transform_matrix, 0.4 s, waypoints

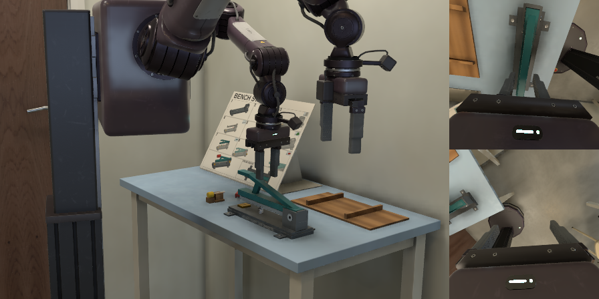R 376 -292 289, 0 0 -100, 0 -100 0, 110. L 372 107 129, -1 3 -100, -92 -39 0, 37. Base. Camera -126 -1305 506, 26 94 -21, 96 -26 0
right matrix: 1.000 0.000 -0.002 0.376 0.000 -1.000 0.002 -0.292 -0.002 -0.002 -1.000 0.289; gripper: 0.110
left matrix: 0.389 -0.921 -0.009 0.372 -0.921 -0.389 0.031 0.107 -0.032 -0.004 -0.999 0.129; gripper: 0.037
base: 0.000 0.000 0.000

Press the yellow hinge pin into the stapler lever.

right matrix: 1.000 0.000 -0.001 0.376 0.000 -1.000 0.001 -0.291 -0.001 -0.001 -1.000 0.290
left matrix: 0.787 -0.616 -0.022 0.339 -0.616 -0.788 0.016 0.174 -0.027 0.001 -1.000 0.141; gripper: 0.040
